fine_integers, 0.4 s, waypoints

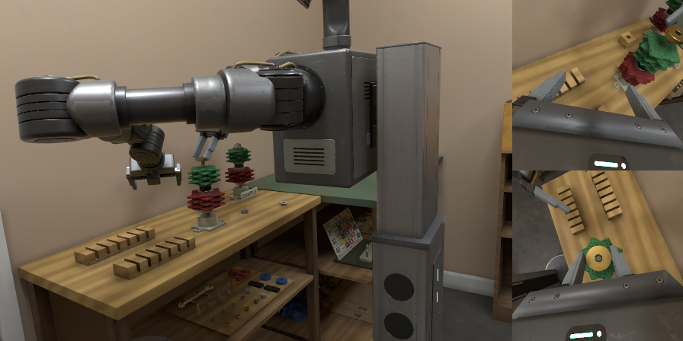R 522 -33 238, 11 56 -82, 98 -20 0, 45. L 531 156 189, 55 -57 -62, -72 -69 0, 110. Base. Camera -313 910 418, 55 -82 -19, -84 -55 -6
52165,-3307,23789,-20745,-16971,-6535,4517,53063,15554,18855,23507,-9986,11429,11000,0,0,0

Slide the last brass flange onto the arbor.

52073,-3327,22418,-20753,-16925,-6571,4033,53059,15491,18897,23518,-9985,11395,11000,0,0,-6
